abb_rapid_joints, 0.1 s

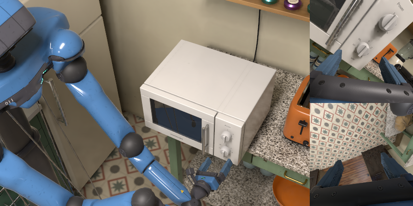R joints -17 36 93 0 -99 23, 677 -38 1103, 48 14 -87, 6 98 19, 94. L joints -9 40 31 -87 -98 -40, 623 349 1001, 1 100 0, 87 -1 50, 94. Torso joints 733. Camera 1020 -563 2429, -41 55 -73, 85 52 -8
T_ROB_R: MoveAbsJ [-16.6,35.8,93.5,0.0,-99.5,22.8], vmax, fine, tool0;
T_ROB_R: g_MoveTo 94.0;
T_ROB_L: MoveAbsJ [-9.3,39.8,30.9,-87.0,-98.3,-40.5], vmax, fine, tool0;
T_ROB_L: g_MoveTo 94.0;
Set_torso [732.6];

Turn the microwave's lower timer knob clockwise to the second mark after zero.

T_ROB_L: MoveAbsJ [-6.8,38.5,34.1,-88.0,-96.5,-42.5], vmax, fine, tool0;
T_ROB_L: g_MoveTo 64.0;
